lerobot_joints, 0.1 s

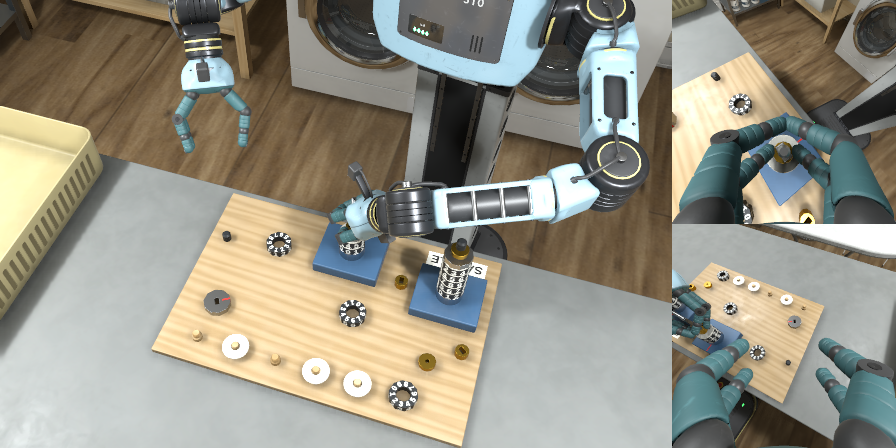R joints 19 61 2 126 77 -82 91, 484 -265 249, 54 37 -75, 57 -82 0, 71, tips 19 -44 131, 19 44 131, -19 44 131, -19 -44 131. L joints 76 26 -84 84 -65 69 -158, 443 -39 125, -30 -58 -76, -89 47 0, 0, tips 19 7 126, 19 -4 125, -19 -17 130, -19 16 130. Torso joints 731. Camera 1116 266 1111, -53 -26 -81, -44 90 0
{"right_j1.pos": 18.6, "right_j2.pos": 61.4, "right_j3.pos": 2.2, "right_j4.pos": 125.8, "right_j5.pos": 77.4, "right_j6.pos": -82.2, "right_j7.pos": 91.4, "right_grip.pos": 64, "right_thumb_x.pos": 18.6, "right_thumb_y.pos": -43.7, "right_thumb_z.pos": 130.8, "right_index_x.pos": 18.6, "right_index_y.pos": 43.9, "right_index_z.pos": 130.8, "right_middle_x.pos": -18.6, "right_middle_y.pos": 44.2, "right_middle_z.pos": 130.9, "right_ring_x.pos": -18.6, "right_ring_y.pos": -43.9, "right_ring_z.pos": 131.2, "left_j1.pos": 75.9, "left_j2.pos": 26.1, "left_j3.pos": -84.2, "left_j4.pos": 84.3, "left_j5.pos": -65.5, "left_j6.pos": 69.5, "left_j7.pos": -157.6, "left_grip.pos": 0, "left_thumb_x.pos": 18.6, "left_thumb_y.pos": 7.2, "left_thumb_z.pos": 126.1, "left_index_x.pos": 18.6, "left_index_y.pos": -3.7, "left_index_z.pos": 124.6, "left_middle_x.pos": -18.6, "left_middle_y.pos": -16.9, "left_middle_z.pos": 130.4, "left_ring_x.pos": -18.6, "left_ring_y.pos": 16.1, "left_ring_z.pos": 130.1, "t1.pos": 730.7}

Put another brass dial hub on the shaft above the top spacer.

{"right_j1.pos": 18.6, "right_j2.pos": 61.4, "right_j3.pos": 2.2, "right_j4.pos": 125.8, "right_j5.pos": 77.4, "right_j6.pos": -82.2, "right_j7.pos": 91.4, "right_grip.pos": 64, "right_thumb_x.pos": 18.6, "right_thumb_y.pos": -43.9, "right_thumb_z.pos": 130.8, "right_index_x.pos": 18.6, "right_index_y.pos": 44.2, "right_index_z.pos": 130.8, "right_middle_x.pos": -18.6, "right_middle_y.pos": 44.2, "right_middle_z.pos": 131.0, "right_ring_x.pos": -18.6, "right_ring_y.pos": -43.8, "right_ring_z.pos": 131.2, "left_j1.pos": 75.6, "left_j2.pos": 26.0, "left_j3.pos": -84.3, "left_j4.pos": 84.0, "left_j5.pos": -65.7, "left_j6.pos": 69.3, "left_j7.pos": -157.8, "left_grip.pos": 0, "left_thumb_x.pos": 18.6, "left_thumb_y.pos": 6.3, "left_thumb_z.pos": 125.6, "left_index_x.pos": 18.6, "left_index_y.pos": -1.3, "left_index_z.pos": 123.2, "left_middle_x.pos": -18.6, "left_middle_y.pos": 1.6, "left_middle_z.pos": 121.9, "left_ring_x.pos": -18.6, "left_ring_y.pos": -2.4, "left_ring_z.pos": 122.1, "t1.pos": 730.8}
